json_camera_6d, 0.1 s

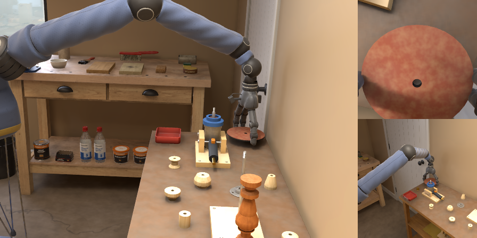R 270 53 1750, -3 95 32, -20 -32 93, 144, tips 0 -84 177, 15 82 179, -15 82 178. Base. Camera 1504, 4 -95 -32
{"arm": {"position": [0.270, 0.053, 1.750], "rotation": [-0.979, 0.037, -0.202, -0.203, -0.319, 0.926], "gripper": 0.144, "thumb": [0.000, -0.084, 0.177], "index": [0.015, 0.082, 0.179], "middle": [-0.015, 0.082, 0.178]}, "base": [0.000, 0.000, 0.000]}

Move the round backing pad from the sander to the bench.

{"arm": {"position": [0.270, 0.058, 1.752], "rotation": [-0.979, 0.040, -0.201, -0.203, -0.319, 0.926], "gripper": 0.129, "thumb": [0.000, -0.069, 0.181], "index": [0.015, 0.069, 0.181], "middle": [-0.015, 0.069, 0.181]}, "base": [0.000, 0.000, 0.000]}
